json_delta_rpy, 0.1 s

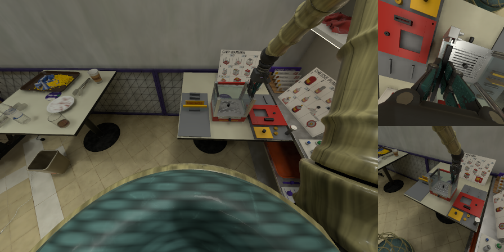R 801 -401 223, 1 1 -100, 1 100 1, 11. Base. Camera 123 0 767, 58 1 -81, 1 -100 0

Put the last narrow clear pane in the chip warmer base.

{"arm": {"grip": 0.27}}
